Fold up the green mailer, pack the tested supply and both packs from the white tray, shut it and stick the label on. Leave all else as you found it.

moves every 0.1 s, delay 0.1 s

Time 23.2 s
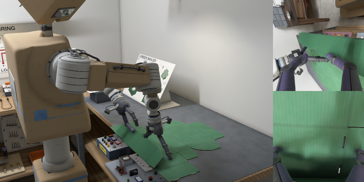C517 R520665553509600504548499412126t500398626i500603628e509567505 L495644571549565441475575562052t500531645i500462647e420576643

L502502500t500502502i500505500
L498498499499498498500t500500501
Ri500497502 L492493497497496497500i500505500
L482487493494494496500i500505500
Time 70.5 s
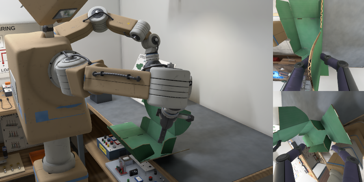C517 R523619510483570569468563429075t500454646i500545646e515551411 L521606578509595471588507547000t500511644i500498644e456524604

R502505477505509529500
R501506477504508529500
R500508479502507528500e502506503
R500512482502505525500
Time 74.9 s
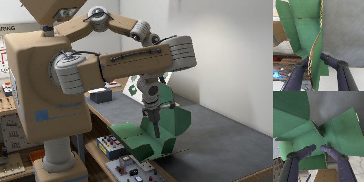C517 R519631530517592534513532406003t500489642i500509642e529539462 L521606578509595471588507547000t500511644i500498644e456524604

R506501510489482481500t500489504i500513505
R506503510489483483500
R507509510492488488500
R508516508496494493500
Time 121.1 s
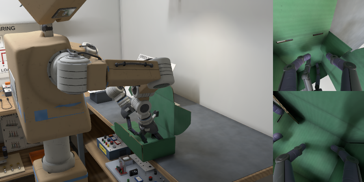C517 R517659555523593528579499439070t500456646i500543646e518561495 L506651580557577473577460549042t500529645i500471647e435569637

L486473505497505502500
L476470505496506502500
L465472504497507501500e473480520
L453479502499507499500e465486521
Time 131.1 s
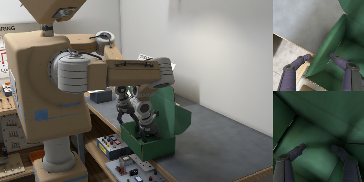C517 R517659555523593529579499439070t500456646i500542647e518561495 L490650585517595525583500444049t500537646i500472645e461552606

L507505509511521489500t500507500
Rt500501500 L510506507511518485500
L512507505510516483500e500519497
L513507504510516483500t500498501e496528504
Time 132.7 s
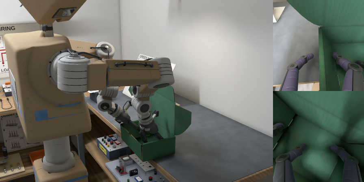C517 R517659555523593529579499439070t500457646i500543646e518561495 L499655591564571531544500410039t500539647i500484647e459565607

Li500509498
hold
Li500504499
Li500506498
Li500508498
Li500509497
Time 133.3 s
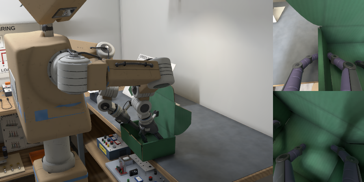C517 R517659555523593529579499439070t500457646i500543646e518561495 L499655591564571531544500410022t500533647i500495645e459565607

Li500510496
Rt500501501 L499499501t500492498i500503499
L498499502t500480494i500518491e498501506
L497499504t500469489i500530480e496502509
L496499506t500466486i500534475e495503512
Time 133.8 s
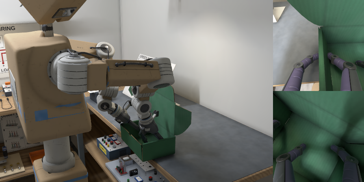C517 R517659555522593529579500439069t500457647i500543647e518561495 L499655591564571531544500410019t500532647i500497645e458565609

L496499507i500532476e495502511
Rt500501500 L496499506
Ri500501501 Lt500475490i500527480
hold
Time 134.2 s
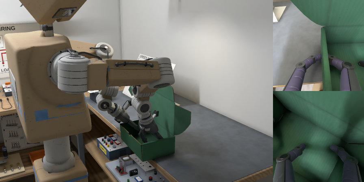C517 R517659556522593529580500440069t500456647i500542647e518561495 L498655593564571531544500410003t500523644i500504642e457566611

Rt500502499i500502501
L499497500501499500500t500477491i500525482
Ri500503501 L500498498504495502500t500481493i500521486
Rt500502500 L501498496507492504500t500483494i500518488e509510466
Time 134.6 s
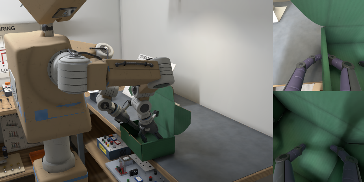C517 R517659556523593529580499439069t500456646i500542647e518561495 L498655593563571533545501411003t500523644i500504642e457567611

Ri500503501 L500500497506494502500t500487496i500514491e509505471
L500504498503497500500
Ri500503501 L500508499t500488497i500515491
L500510499t500490497i500515492
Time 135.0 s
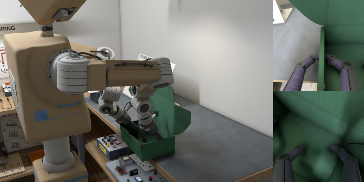C517 R516659556523593529580499439069t500457646i500542647e518561495 L498655593559570541551508414004t500522644i500502643e460570602

L499512500
Ri500503501 L499511499
Lt500490497i500514492
Ri500504501
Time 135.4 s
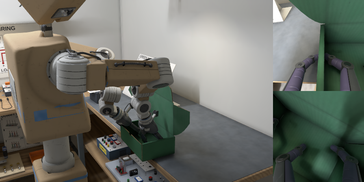C517 R516659556523593529580499439069t500457646i500542647e518561495 L499657593558570541551508414004t500522644i500501643e459571601

L499508500i500514492
hold
Rt500501501
Rt500506501i500497501 L499507500t500488496i500518489
Rt500505500i500495500 L500503499501500500500t500479492i500528480
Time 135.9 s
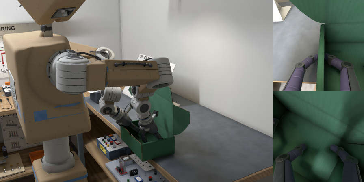C517 R516659556523593529580499439069t500457646i500542647e518561495 L499657593558571541551507414004t500521644i500501643e459570602

R499504497i500490500 L501498498500500500500t500477490i500530477
R498500495i500495500 L501498498t500476490i500531477
R496494494t500505500i500495500 Li500532476
R493482493t500505500i500495500
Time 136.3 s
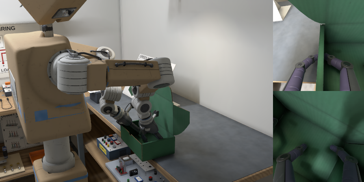C517 R517659555522593528580499439063t500460646i500539647e518561494 L499657593558571540551507414003t500520644i500501643e460570602

R491469491t500505500i500495500
R490462489500500499500t500505499i500493499 L497499498
R490459488t500516496i500476494 L496499498t500482493i500526482
R491459484500499500500t500505499i500492499 L494499497t500489496i500519489
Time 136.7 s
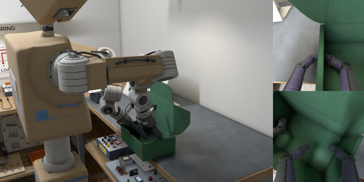C517 R514648551522593529580500440051t500466646i500534646e520553492 L499657592558571540551507414003t500520644i500501643e460570602

R494461480500498501500t500498501i500504501 L492499495500499499500t500491497i500516491
R498466473500497501500 L491499495e501502490
R502471466501495502500 L491499496501499500500t500487495i500520488e503498488
R506474458502492503500 L493499497501499500500t500484494i500523485e503498490
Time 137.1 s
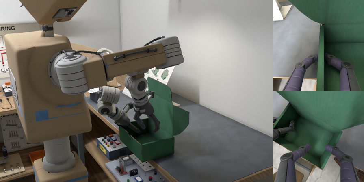C517 R511632543521593531581501442043t500469646i500529646e524541484 L497657591558571540552507415004t500521644i500501644e460571599

R508477455502491504500 L496499497t500487495i500520488e502498493
R509480457502492504500 L497499499t500491497i500514492e502497497
R507483463502493503500 Lt500488496i500518490
R504487474501495502500 Lt500491497i500514492
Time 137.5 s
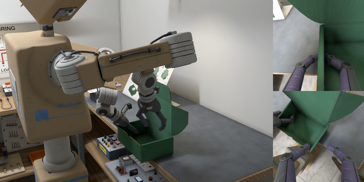C517 R516621523512592537588507453048t500467646i500532646e528535450 L495657590557571541552507415004t500521645i500501644e461570596

R502491485500497502500 Lt500488496i500518490
R500495494 Lt500489496i500516490
R499498498 Lt500491497i500514492
Lt500488496i500517490
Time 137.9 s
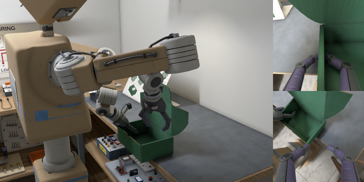C517 R517618517509592538590510457048t500467646i500532646e527535443 L495657590557571541552507415004t500522645i500501644e461570596

Lt500485494i500521486
Lt500482493i500524484
Li500523485
R498498501 Lt500490497i500515492
R498498502 Lt500491497i500513493
Lt500489496i500515491
Lt500486495i500519488
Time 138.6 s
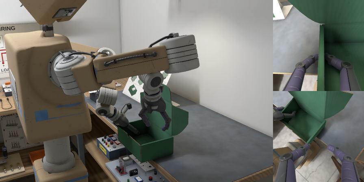C517 R517618517508592538590510457048t500467646i500532646e527535443 L495657590557571542552507415004t500522645i500501644e461570596

Lt500483494i500523485
Lt500480492i500526482
Lt500477490i500530477 B500502500
Lt500482493i500524484 B502510500
Lt500489496i500516490 B504520501
Lt500491497i500513492 B505530502
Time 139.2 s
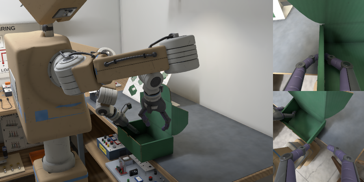C517 R516618518508592538590510457048t500467646i500532646e527535445 L495657591557571542552508415003t500521645i500501644e461570598

B507539502
Lt500487496i500517490 B509547502
Lt500488496i500516490 B510554503
Li500517489 B510559503
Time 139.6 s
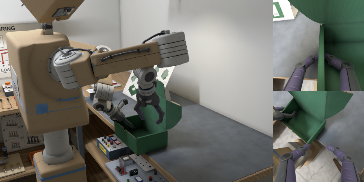C517 R510618539508592538590510457048t500467646i500532646e520535469 L488657611557571542553507415004t500522645i500501644e453570621

Lt500485494i500521486 B511563503
Lt500482493i500524484 B512567503
Lt500483493i500523485 B511566503
Lt500488496i500517490 B511564503
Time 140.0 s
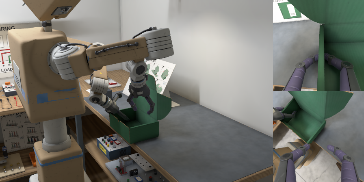C517 R503618563508592538590510458048t500467646i500532646e514535489 L480657635557571542554507416004t500521645i500501644e446570641

Lt500485494i500520487 B511561503
Lt500482493i500524484 B510557503
Lt500485494i500521486 B509550503
Lt500482493i500524484 B508542502
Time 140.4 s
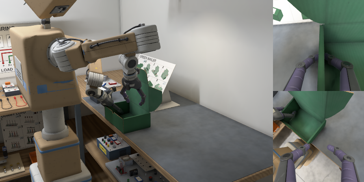C517 R494618589508592538591510459048t500467646i500532646e506535515 L471657661556571543554507416004t500521645i500501644e437570666

Lt500479491i500527480 B506532502
Lt500477490i500530477 B504523501
Lt500476489i500532475 B502512500
Lt500475489i500533475
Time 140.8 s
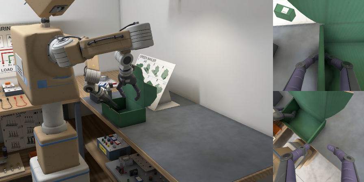C517 R489618604507592538591509459048t500467646i500532646e502535530 L465657676556571543555507417003t500521644i500501644e432570681

hold
Lt500477490i500530478
Lt500480492i500527481
Lt500487496i500520488
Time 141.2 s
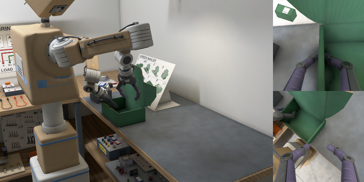C517 R489618605507592538591510459048t500467646i500532646e502535531 L465657677556571543555508417003t500521644i500501644e431570682

Lt500491497i500515492
Lt500489496i500517490
Lt500485494i500521487
Lt500482493i500524484
Lt500480492i500528481
L499498498t500490497i500515492
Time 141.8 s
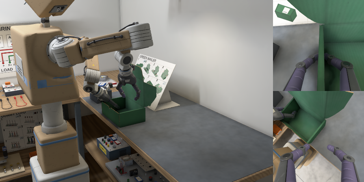C517 R489618605507592538591510459048t500467646i500532646e502535531 L465657677556571543555507417004t500521645i500501644e431570682

L501498495t500501500i500500501
L502496495499500500500t500502500i500498500
L500492497497501501500t500504500i500496500e502487504
L498485499495502503500t500508500i500485500e503474511
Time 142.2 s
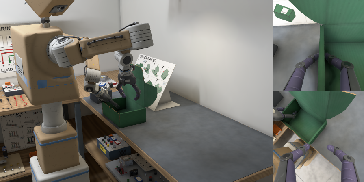C517 R489618605507592538591510459048t500467646i500532646e502535531 L466656675556571542555507416008t500524645i500499645e432569681

L496476500492503506500t500510500i500478500e499463522
L494469500489504508500t500506500i500482501
L493465500487506510500t500498500i500489501
L492465502488510512500t500493501e474465556
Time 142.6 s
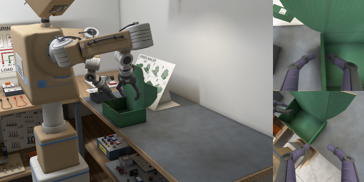C517 R489618605507592538591510459048t500467646i500532646e502535531 L465646675551581530550500413035t500532645i500481646e431555690

L491468503490515514500t500491501i500498501
L489471506491520515500
L487476507493523515500
L484477509495525513500
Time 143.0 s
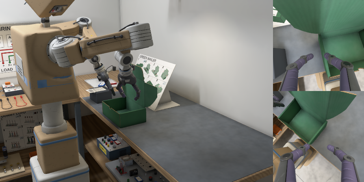C517 R489618605507592538591510459048t500467646i500532646e502535531 L460634676537592507528496404029t500523646i500478647e419541711

L481476511496523508500
L478474512496520502500
L477474512496516496500
L480478510497511493500
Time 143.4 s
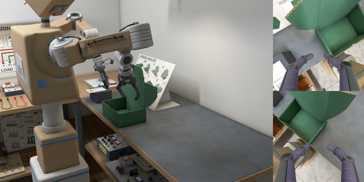C517 R489618605507592538591510459048t500467646i500532646e502535531 L452624680530595492497492400028t500523646i500478647e403534723

L485484507498507494500
L492491504499504496500
hold
hold
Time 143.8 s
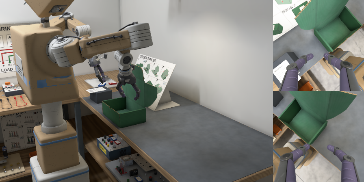C517 R489618605507592538591510459048t500467646i500532646e502535531 L447618683537592486487490401028t500523646i500478647e389534730

hold
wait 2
L498499500
L498499501
L498499500
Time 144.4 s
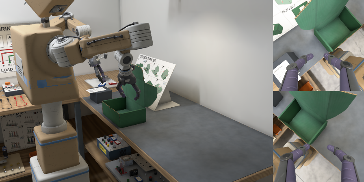C517 R489618605507592538591510459048t500467646i500532646e502535531 L447618683537592486487490401028t500523646i500478647e388534731

hold
hold
B500501499
B497507491
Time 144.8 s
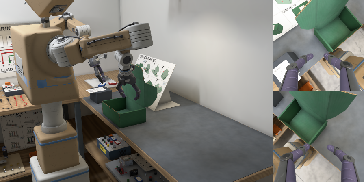C517 R489618605507592538591510459048t500467646i500532646e502535531 L447618683537592486487490401028t500523646i500478647e388534731

B492517476
B488528460
B485538446
B483544438
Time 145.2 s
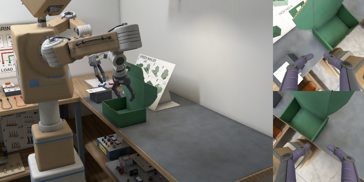C517 R481618602511592537587510451048t500467646i500532646e490535528 L446618683535592483478490403028t500523646i500478647e391534736

B482547435
B482546437
L500499500 B484540444
B488531456
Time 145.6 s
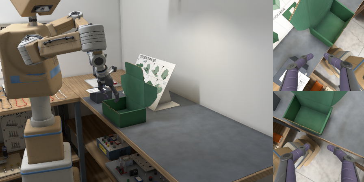C517 R464618600518592535576509436048t500467646i500532646e460535525 L445618686532592476460490409028t500523646i500478647e401534747

B492519473
hold
hold
hold
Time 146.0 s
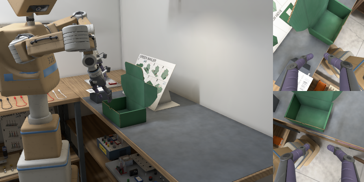C517 R459618599520592533572510431048t500467646i500532646e445535525 L446618687530592474454490412028t500523646i500478647e407534751

hold
hold
hold
hold
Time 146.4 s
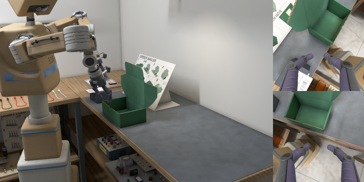C517 R459618599520592533572509431048t500467646i500532646e446535525 L445618687530592474454490412028t500523646i500478647e406534752

hold
L498500505500498499500t500508500i500492500
L497501514501496499500t500520500i500480500
L495503528502491498500t500525500i500474500
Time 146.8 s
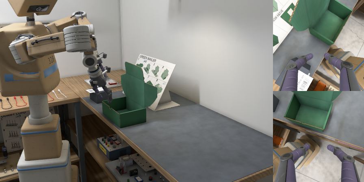C517 R459618599520592533572510431048t500467646i500532646e446535525 L445618689531592475456491411035t500527646i500475647e406534753

L494506542502487497500
L493508554502484496500
L492509561503481496500
L491510564504480496500
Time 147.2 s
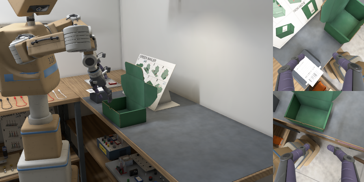C517 R459618599520592533572510431048t500467646i500532646e446535525 L443622709539591485475495403080t500548646i500452647e393539762

L492510565504479495500t500501500e451517518
L492510563504480495500e453516512
L493510564504479495500e457516508
L493509564504479495500e462514504
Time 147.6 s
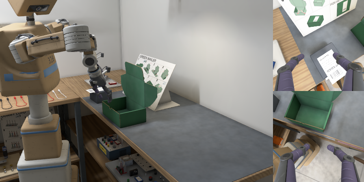C517 R459618599520592533572510431048t500467646i500532646e446535525 L439627737547588502505500400082t500549646i500451647e371547770

L493509565504479495500
L493509564504480495500
L493510564504479495500
L493509564504479495500
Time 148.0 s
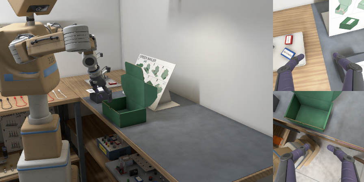C517 R459618600520592533572509431048t500467646i500532646e446535525 L436631766549584522535503407082t500549646i500451647e355553770

L493509564504479495500
L494508563504480495500
L495508563504480495500
L495509564504480495500
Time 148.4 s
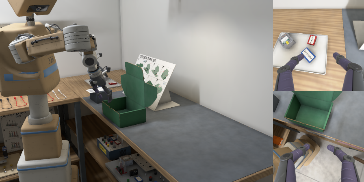C517 R459618600520592533572509431048t500467646i500532646e446535525 L432636795544580540563504422082t500549646i500451647e351554770

L495508562504480495500
L495508562504480495500
L496508562504480495500
L497507556504482495500
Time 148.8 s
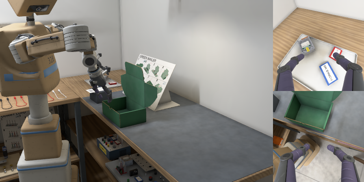C517 R459618600520592533572509431048t500467646i500532646e446535525 L429641824534575556583503445082t500549646i500451647e359554771

L498506547504484496500
L499504534503488497500
L501501520502493497500
L501499507501497498500
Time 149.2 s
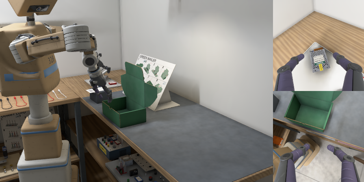C517 R459618600520592533572509431048t500467646i500532646e446535525 L427644844525571565593501463082t500549646i500451647e374558769

L501498500
hold
hold
hold
